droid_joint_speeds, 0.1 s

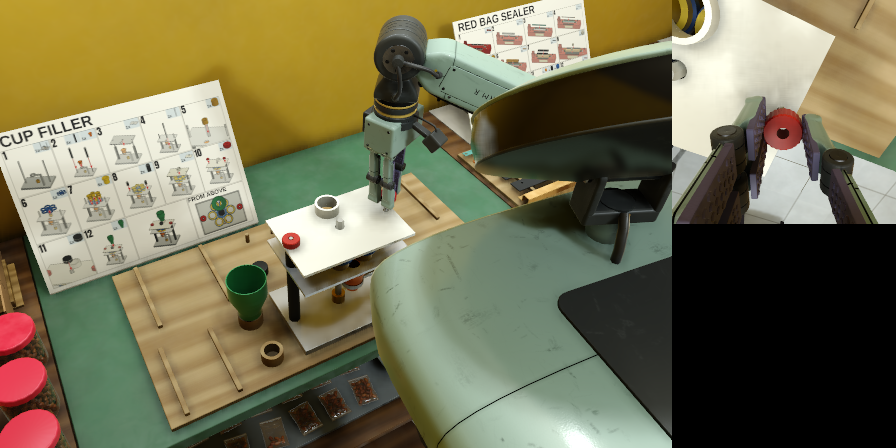R joints 68 106 -58 116 -60 110 -152, 586 -40 244, 0 0 -100, 50 -86 0, 25. Torso joints 617. Base. Camera -91 338 864, 68 -29 -67, -38 -93 2

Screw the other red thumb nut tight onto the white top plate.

[0.02, 0.00, -0.03, 0.03, -0.01, -0.04, -0.01, 1.00, 0.000, 0.000, 0.000, 0.00]
